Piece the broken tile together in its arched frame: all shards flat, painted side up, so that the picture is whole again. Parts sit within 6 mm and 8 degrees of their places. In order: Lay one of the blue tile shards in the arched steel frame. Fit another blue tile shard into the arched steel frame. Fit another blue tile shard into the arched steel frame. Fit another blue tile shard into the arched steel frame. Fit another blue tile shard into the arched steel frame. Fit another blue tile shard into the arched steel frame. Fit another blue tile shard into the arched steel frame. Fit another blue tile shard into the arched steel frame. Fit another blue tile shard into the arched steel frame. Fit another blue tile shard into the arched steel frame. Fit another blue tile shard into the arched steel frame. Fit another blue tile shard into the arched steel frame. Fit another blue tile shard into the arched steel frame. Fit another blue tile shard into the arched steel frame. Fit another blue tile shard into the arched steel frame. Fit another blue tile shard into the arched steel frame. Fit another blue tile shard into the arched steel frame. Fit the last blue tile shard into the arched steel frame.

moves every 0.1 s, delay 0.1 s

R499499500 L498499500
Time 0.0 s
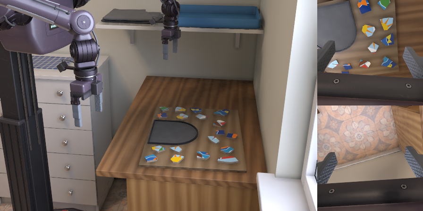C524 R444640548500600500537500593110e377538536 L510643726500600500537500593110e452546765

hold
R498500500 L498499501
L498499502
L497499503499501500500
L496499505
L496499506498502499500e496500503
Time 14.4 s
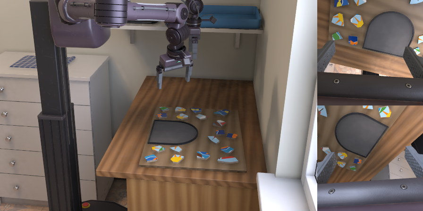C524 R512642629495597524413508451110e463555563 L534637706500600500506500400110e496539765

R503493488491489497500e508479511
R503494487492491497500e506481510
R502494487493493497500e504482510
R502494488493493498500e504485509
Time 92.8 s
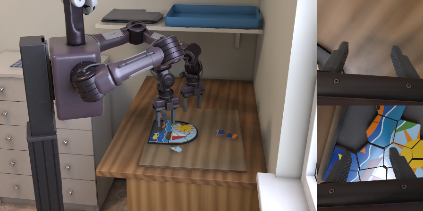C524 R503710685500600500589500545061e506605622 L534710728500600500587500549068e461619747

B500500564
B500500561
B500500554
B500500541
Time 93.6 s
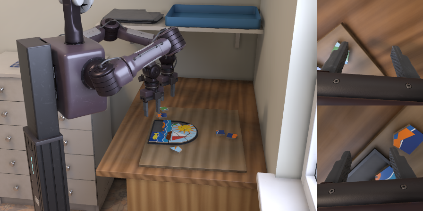C524 R489710710500600500575500566061e508605646 L507710759500600499572500569068e436619757

hold
hold
hold
hold
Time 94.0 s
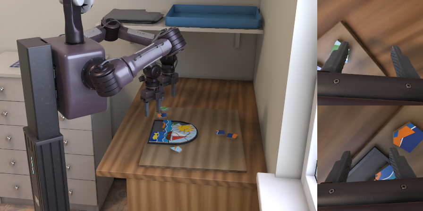C524 R489710709500600500575500566061e509605646 L508710759500600500572500569068e436619757

hold
R513497493500511500491
R527494487500524500500
R540494482500534500500
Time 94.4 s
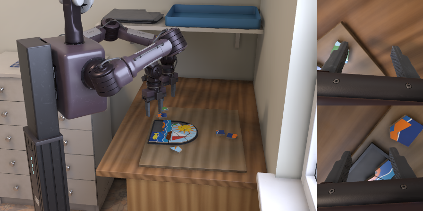C524 R495709707500600500586500552061e511605642 L508710759500600500572500569068e436619757

R548495478500540500500 L499498496500498500487
R550497477500543500500 L496495483500489500500e501494498
R549500477500543500500 L493493469500478500500e500494499
R549501477500543499500 L490496455500469500500e501503500
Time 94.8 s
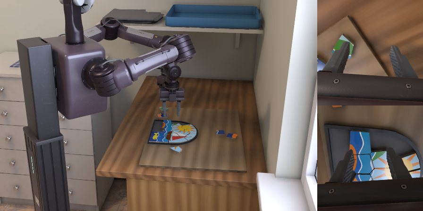C524 R514708699499600500600501498052e517608632 L507709754500600500563500577057e436618758

R549501478500542499500 L488501447500462500500e504506498
R549501478500542499500 L488503446500461500500e508495492
R550501478500543500500 L489504449500463500500e512493488
R550502478500543500500 L491507462500472500500e511496489
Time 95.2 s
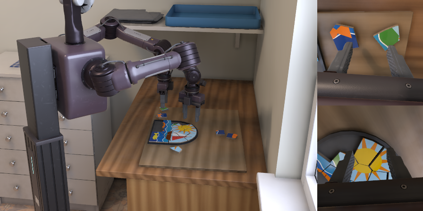C524 R537708689500600500578500437052e521612622 L503709732501600500514500599055e436617757

R549502478500543499500 L494510476499482500500e509502492
R546504480499541499500 L497507490499491500500
R542506482500537499500 L498503498
R530507487500527499500
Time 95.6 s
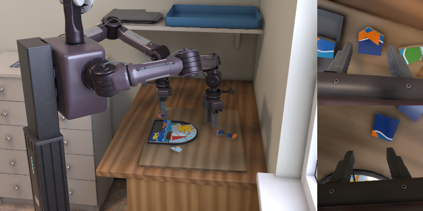C524 R559711680499600500524500403052e523618618 L501713722500600500490500599055e439616754

R518506491500517500500
R508504496500508500500
hold
R498499500
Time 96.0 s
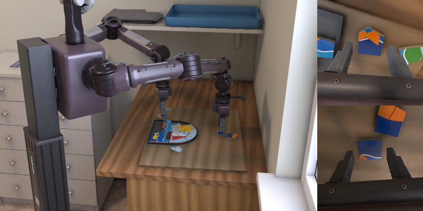C524 R566713677499600500501500400052e523622620 L501713723500600500490500599055e439616754

hold
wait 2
R498499500
R497499501
L498500501
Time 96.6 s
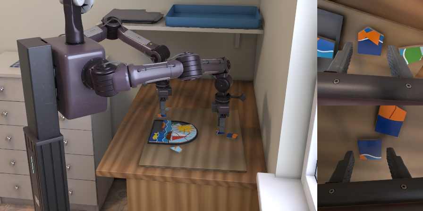C524 R566713677500600500502500400052e523622620 L501713723500600500490500599055e439616754

hold
hold
L499499499
L499502499
L499507499
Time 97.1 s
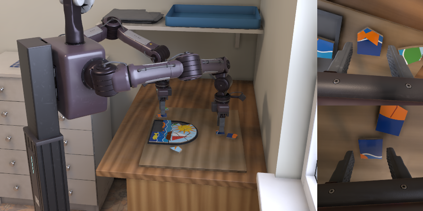C524 R566713677500600500502500400052e523622620 L501713723500600500490500599055e439616754

L498510499500501500500
L498509500
L498506500
L499503500
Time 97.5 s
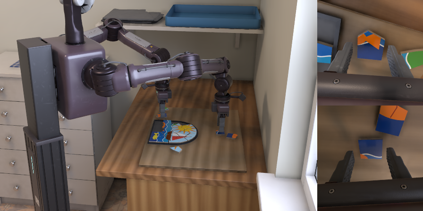C524 R566713677500600500502500400052e523622620 L500717723500600500491500600055e440619754

L499501500500500500476
hold
hold
hold
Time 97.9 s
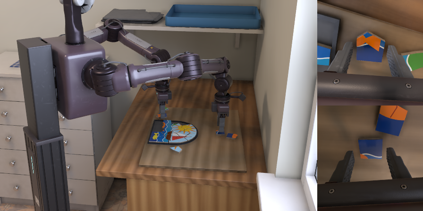C524 R566713677500600500502500400052e523622620 L501718723500600500491500600055e440619754

hold
hold
hold
hold
L499495499
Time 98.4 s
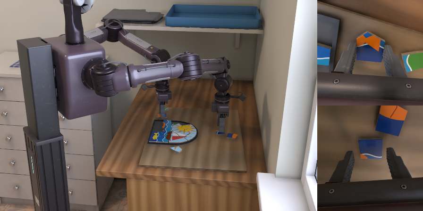C524 R566713677500600500502500400052e523622620 L501718723500600500491500600042e440619754

L499487499
L498484498500505500500
L497488494500516500500
L497492488500527500500
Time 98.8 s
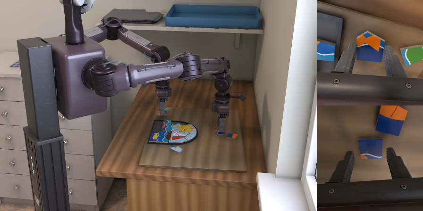C524 R566713677500600500502500400052e523622620 L500713722500600500497500600042e439617754

L498493483500537500500e507487489
L497494481500542500500e508485487
L497494481500544500500e507486487
R498499499 L496495482500544500500
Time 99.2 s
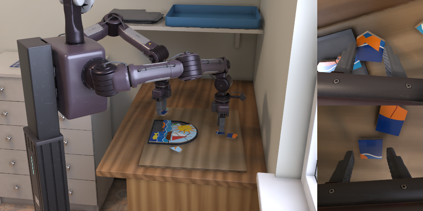C524 R566713677499600500502500400052e523622620 L500711714500600500552500585042e441611751

L496496482500544500500
L496497481500544500500
L497498481500544500500e508489484
L497499481500544500500e507488484
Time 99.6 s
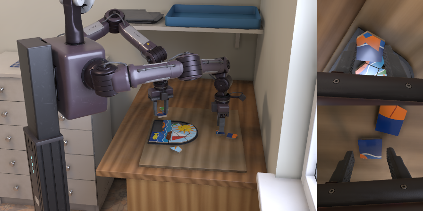C524 R566713677500600500502500400052e523622619 L499709706500600500594500533042e444606745

L497499481500544499500e507489483
L496499481500544499500e506490483
L496499482500544500500e506490483
L496499482500544500500e506491482
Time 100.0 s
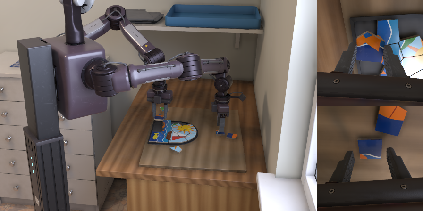C524 R566713677500600500502500400052e523622619 L498709698500600500594500466042e446601738

L497500481500544500500e506491481
L497499481499544500500e505491480
L496499481499544500500
L496501482500543500500
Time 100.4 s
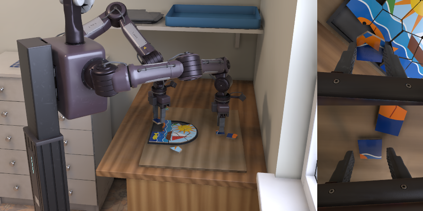C524 R566713677499600500502500400052e523622620 L497709688500600500544500410042e449595727

L497504484500540499500
L497505486500533499500e506505490
L498505491500522500500e506509497
L498504495500513500500e505509500
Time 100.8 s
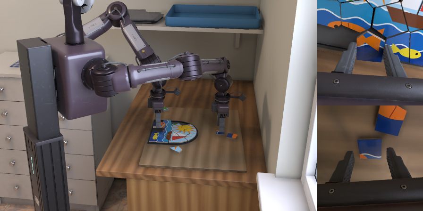C524 R566713677500600500502500400052e523622620 L496711682500600500499500400042e450594723

hold
hold
hold
L499499500500500500500
R499501500 L499501501
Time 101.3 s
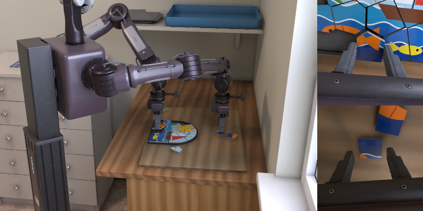C524 R566713677500600500502500400052e523622620 L496712681500600500492500400042e451596723

R499507499500501499500 L498504502
R498510499 L498507501
R498508499 L499507500e504510503
R499506500 L499505500e504511505
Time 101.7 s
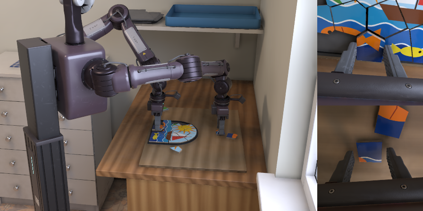C524 R566716677500600500501500400052e523623619 L496715682500600500491500400042e452597723

R499504500 L499502501e503509505
R498501500500500500476 L498501501500500500510e502507503
L498500500500500500507
hold
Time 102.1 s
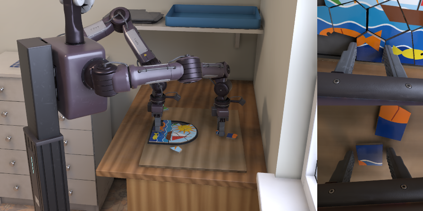C524 R566718677500600500501500400052e523624620 L496716682500600500491500400042e453600725

hold
hold
hold
hold
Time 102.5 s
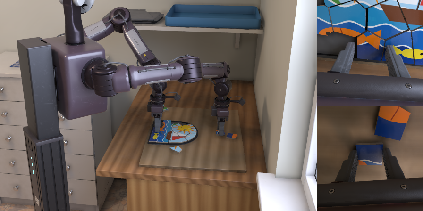C524 R566718677500600500501500400039e523624620 L496716682500600500492500400049e453601725

hold
R498495500 L499497500
R498487500 L499491500
R494483501500495500500 L499488507500498500507
R486487505500484500500 L501489522500494500500
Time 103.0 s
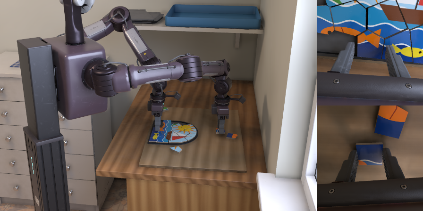C524 R565714677500600500504500400039e523622619 L496713683500600500493500400049e452599726

R476491509499472500500 L503492539500491500500
R468492512499462500500e497484502 L504493553500488500500
R465492513500456500500 L505494561500486500500
R463493513500455500500 L506497562500486499500
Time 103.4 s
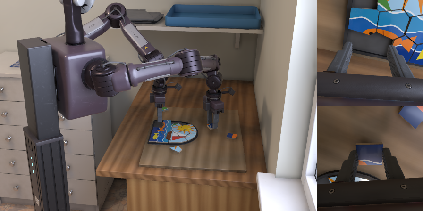C524 R555711681500600500548499412039e523617618 L498710701499600500508500400056e447597734

R463495513500455500500 L506499561500486499500e485513531
R463497513500454501500 L505499560500486500500e485520532
R463498514500454501500 L505500562500486500500e486524529
R464499513500455500500 L505500562500486500500e490521521
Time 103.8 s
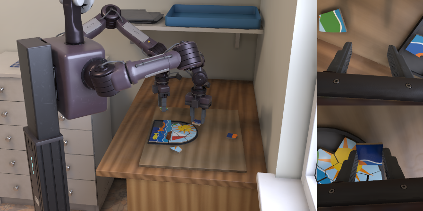C524 R539709687500600500593500464039e521611620 L501710728500600499529500404056e439602748

R464499513500455500500 L505501560501486500500e493519515
R464499513500455500500 L505502555501487500500e497519510
R464499512500455500500 L504505545500489500500e500520507
R464499512500455501500 L503506530500493500500e502518504
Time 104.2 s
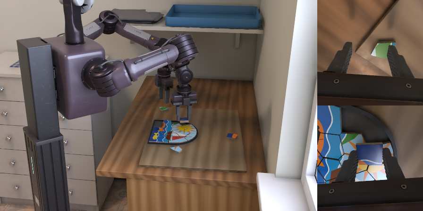C524 R523709693501600500594499533039e518606625 L503711754500600499548500412056e434610756

R464499513500455501500 L501505516501496500500
R464499512501454501500 L500502505
R465500511501455500500
R467504511500459500500 L499499498
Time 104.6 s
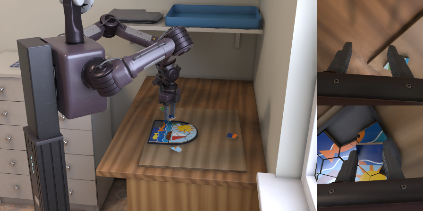C524 R506709699500600500543500590039e513600635 L504713761500600500553500415056e434615758

R472506509500466500500
R482506506500477500500
R490504503500487500500
R496502500500495501500
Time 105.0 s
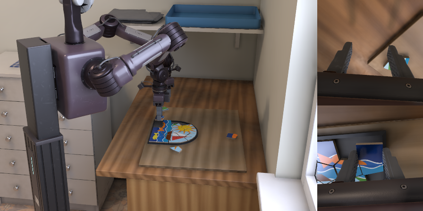C524 R497712703500600500508500600039e509599641 L504713761500600500553500415056e434615758

R499500499
hold
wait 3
R500499498 L499499498
hold
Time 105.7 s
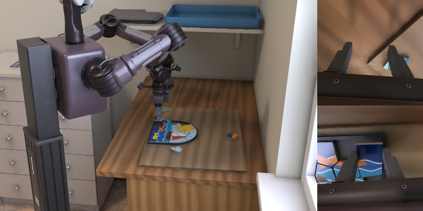C524 R497712703499600500506500600039e509599642 L504713761500600500553500415056e434614758

hold
hold
R500504499501499499500
R500508499
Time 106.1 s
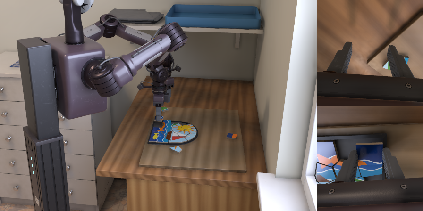C524 R497713703500600500505500600039e509600641 L504713760500600500553500415056e434614758

R500508499
R500507499
R499506499
R500504500500500500510
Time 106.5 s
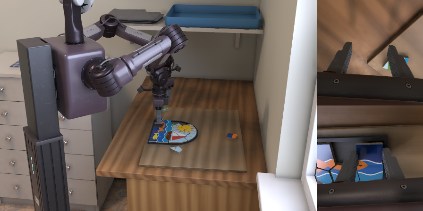C524 R497716703500600500505500600039e509601642 L504713760500600500553500415056e434614758

R500502500500500500507
hold
hold
R499498499 L499498498
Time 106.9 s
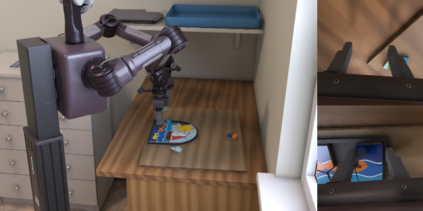C524 R497717703500600500505500600046e509602643 L504713760500600500553500415056e434614758

R500493499 L498497493
R501488496500501500506 L497496488
R504487483500506500500 L496496483
R508489468500512500500 L496497480
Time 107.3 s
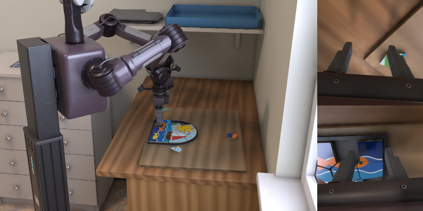C524 R498714702500600500507500600046e509601642 L503712757500600500553500415056e434614758

R512491454500518500500 L496498478
R515492444500523500500 L496499477
R516495440500525500500e517507439 L495500479
R516497440500524500500e515517435 L496500481
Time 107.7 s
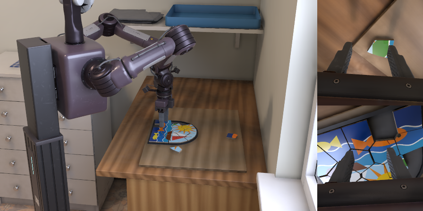C524 R505710677500600501540499592052e517599616 L501712747500600500553500415056e433613758

R516499440500524500500e510523431 L497501487
R516500441499524500500e503526431 L498503492
R515502444499523500500 L498502496
R513504450499521500500
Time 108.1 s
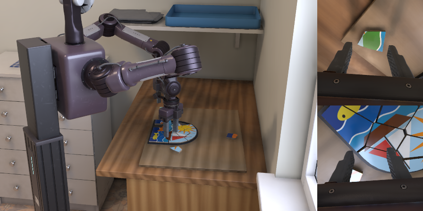C524 R512710651500600501570499571052e518609585 L501713743500600500553500415056e434614758

R509506464500515500500
R505507478500509500500
R502504491
hold
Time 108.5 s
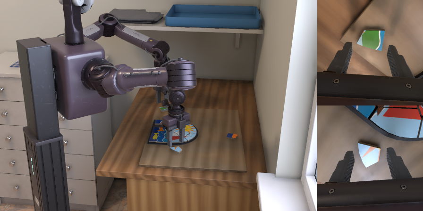C524 R515713640500600501581500559052e515614572 L501713743500600500553500415056e434614758

hold
R499499500 L498500500
hold
hold
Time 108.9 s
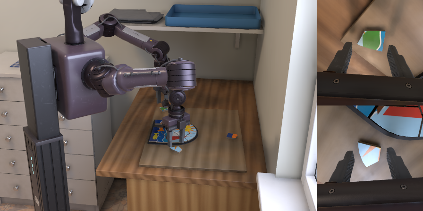C524 R515713640500600501581500559052e515614573 L501713743500600500553500415056e434614758

R499499501
hold
L498500501
hold
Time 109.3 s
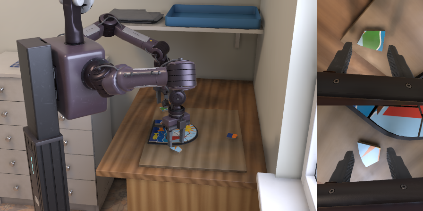C524 R515713641500600501581500559052e515614573 L501713743500600500553500415056e434614758

hold
L499499500
R498502500e502503503
R498507500499500500500e504507503
R498509500e505510505
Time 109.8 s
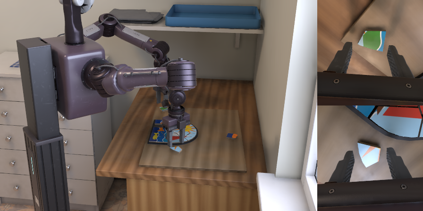C524 R515714641500600500581500559052e515615573 L501713743500600500553500415056e434614758

R498508500e504507504
R499506500e502505501
R499503500
R499500500500500499474
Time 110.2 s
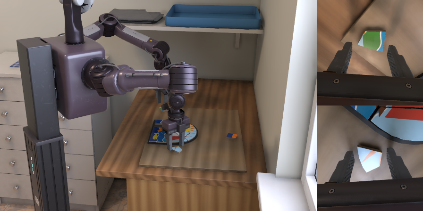C524 R515718641500600500581500559052e516618574 L501713743500600500553500415056e434614758

hold
R498500500500500500500
hold
hold
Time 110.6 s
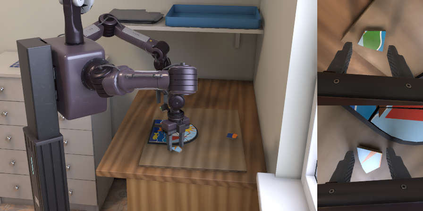C524 R515718641500600500581500559044e516618574 L501713743500600500553500415056e434614758

hold
R499494500
R499486500
R500484504500506500500
